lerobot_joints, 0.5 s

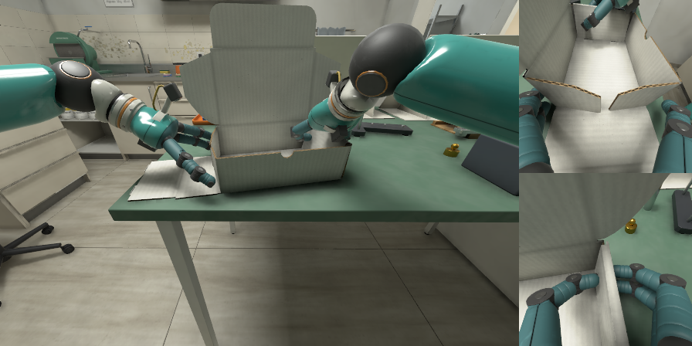R joints 53 36 -42 99 18 -73 143, 618 -127 39, 74 6 -67, 8 -100 0, 15, tips 0 -16 129, 12 15 130, -12 16 131. L joints 50 44 -36 79 105 -64 29, 529 88 30, 6 -82 -57, -99 -11 7, 126, tips 0 87 138, 12 -86 139, -12 -85 140. Torso joints 476. Base. Head 0 32. Camera 198 0 202, 85 0 -52, 0 -100 0
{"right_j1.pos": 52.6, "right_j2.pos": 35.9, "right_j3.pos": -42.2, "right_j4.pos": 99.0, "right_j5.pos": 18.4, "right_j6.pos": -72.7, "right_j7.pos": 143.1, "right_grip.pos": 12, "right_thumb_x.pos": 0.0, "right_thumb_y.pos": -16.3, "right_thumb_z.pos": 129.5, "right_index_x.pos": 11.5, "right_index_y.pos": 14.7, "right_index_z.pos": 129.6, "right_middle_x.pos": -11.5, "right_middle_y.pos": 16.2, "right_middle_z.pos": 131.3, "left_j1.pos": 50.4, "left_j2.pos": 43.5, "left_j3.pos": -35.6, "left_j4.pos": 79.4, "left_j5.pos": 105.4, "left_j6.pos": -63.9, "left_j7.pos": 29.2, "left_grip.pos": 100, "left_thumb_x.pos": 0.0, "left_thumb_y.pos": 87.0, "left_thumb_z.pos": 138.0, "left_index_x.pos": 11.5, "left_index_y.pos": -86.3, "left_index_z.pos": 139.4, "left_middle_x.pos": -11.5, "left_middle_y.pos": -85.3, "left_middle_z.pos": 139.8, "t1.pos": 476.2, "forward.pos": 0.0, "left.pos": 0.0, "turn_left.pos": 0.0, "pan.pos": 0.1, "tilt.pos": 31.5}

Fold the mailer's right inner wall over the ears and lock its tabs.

{"right_j1.pos": 52.0, "right_j2.pos": 35.3, "right_j3.pos": -42.6, "right_j4.pos": 98.2, "right_j5.pos": 17.1, "right_j6.pos": -72.0, "right_j7.pos": 143.4, "right_grip.pos": 0, "right_thumb_x.pos": 0.0, "right_thumb_y.pos": -9.3, "right_thumb_z.pos": 126.5, "right_index_x.pos": 11.5, "right_index_y.pos": 6.8, "right_index_z.pos": 124.4, "right_middle_x.pos": -11.5, "right_middle_y.pos": 7.5, "right_middle_z.pos": 127.5, "left_j1.pos": 50.5, "left_j2.pos": 43.4, "left_j3.pos": -35.6, "left_j4.pos": 79.3, "left_j5.pos": 105.4, "left_j6.pos": -64.0, "left_j7.pos": 29.1, "left_grip.pos": 100, "left_thumb_x.pos": 0.0, "left_thumb_y.pos": 87.1, "left_thumb_z.pos": 137.9, "left_index_x.pos": 11.5, "left_index_y.pos": -84.0, "left_index_z.pos": 141.0, "left_middle_x.pos": -11.5, "left_middle_y.pos": -85.2, "left_middle_z.pos": 139.9, "t1.pos": 476.1, "forward.pos": 0.0, "left.pos": 0.0, "turn_left.pos": 0.0, "pan.pos": 0.1, "tilt.pos": 31.5}
